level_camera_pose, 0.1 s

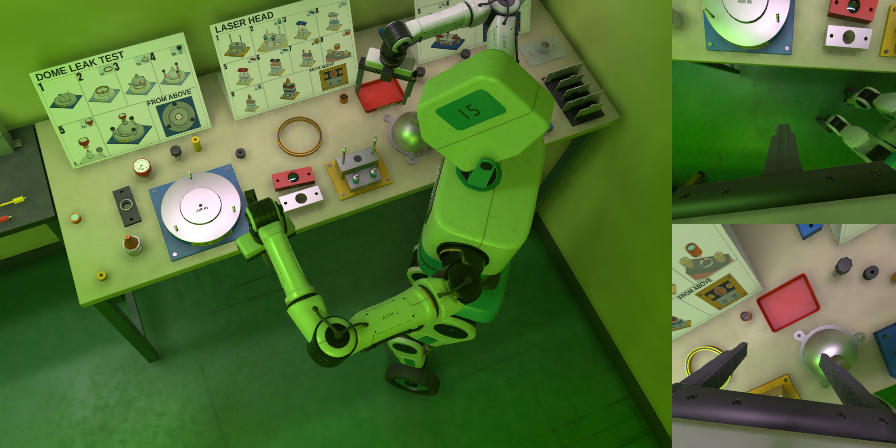R 208 1515 1131, -4 100 5, 97 5 -23, 128. L -93 1459 579, 0 100 0, 83 0 55, 0. Base. Camera 2506, 4 91 42, 100 -5 0
R552879533496600505597505477128 L477865395500600500583500555000 B500500500

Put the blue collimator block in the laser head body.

R555883546498600507592504462128
